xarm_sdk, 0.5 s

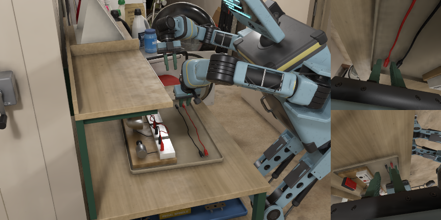R 453 -333 150, -2 49 -87, -100 0 2, 28. L 427 -186 28, 1 -50 -87, 100 4 -1, 22. Base. Camera 803 1339 814, -16 -87 -46, -98 20 -2
right.set_servo_cartesian([452.8, -333.3, 150.2, 178.9, 29.3, -90.5])
right.set_gripper_position(215)
left.set_servo_cartesian([427.0, -186.0, 27.8, -179.5, 29.9, 92.6])
left.set_gripper_position(170)
base.move(0.0, 0.0, 0.0)

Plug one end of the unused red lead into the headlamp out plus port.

right.set_servo_cartesian([452.6, -333.2, 150.2, 178.9, 29.3, -90.5])
left.set_servo_cartesian([426.8, -190.9, 19.4, -179.6, 30.0, 92.6])
left.set_gripper_position(0)
base.move(-0.2, -0.1, 0.0)
